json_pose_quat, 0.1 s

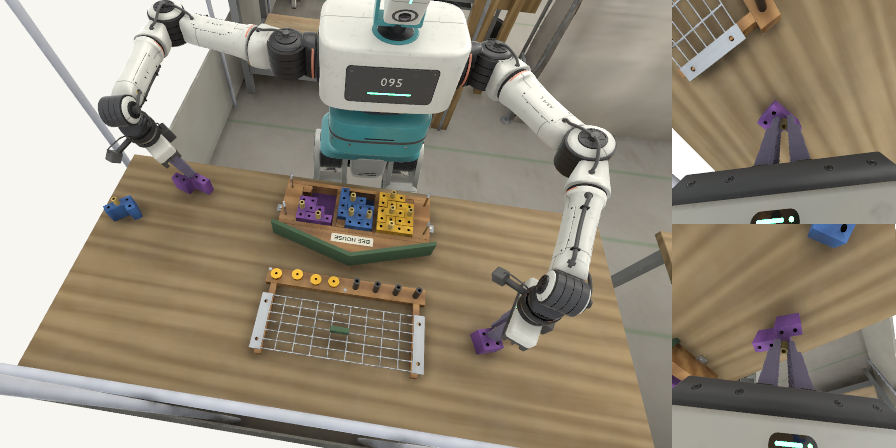R 218 -519 82, -18 19 -97, -71 -71 0, 13. L 612 268 65, 0 0 -100, -86 50 0, 13. Base. Camera 826 -118 878, -50 1 -87, -4 100 4
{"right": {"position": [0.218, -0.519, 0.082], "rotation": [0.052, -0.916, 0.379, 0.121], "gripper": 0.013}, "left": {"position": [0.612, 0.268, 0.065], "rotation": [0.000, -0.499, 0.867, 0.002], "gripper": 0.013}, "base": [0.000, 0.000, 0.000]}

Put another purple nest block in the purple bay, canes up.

{"right": {"position": [0.227, -0.490, 0.116], "rotation": [0.051, -0.921, 0.366, 0.121], "gripper": 0.000}, "left": {"gripper": 0.000}}
